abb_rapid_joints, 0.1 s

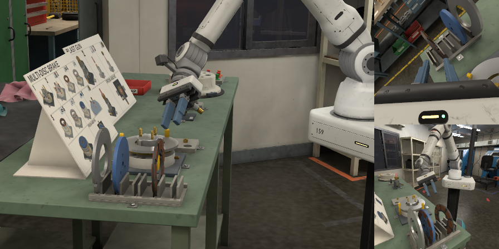R joints 23 36 110 87 46 75, 660 -79 155, 61 52 -60, 32 -85 -41, 30. Torso joints 585. Base. Camera 1468 1197 545, -54 -80 -25, -83 55 2
MoveAbsJ [22.8,36.2,110.0,87.0,45.6,75.2], vmax, fine, tool0;
g_MoveTo 29.9;
Set_torso [585.2];
Set_base [0.0,0.0,0.0];

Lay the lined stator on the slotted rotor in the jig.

MoveAbsJ [15.7,36.1,98.1,55.9,41.4,91.8], vmax, fine, tool0;
Set_base [0.1,0.0,0.0];
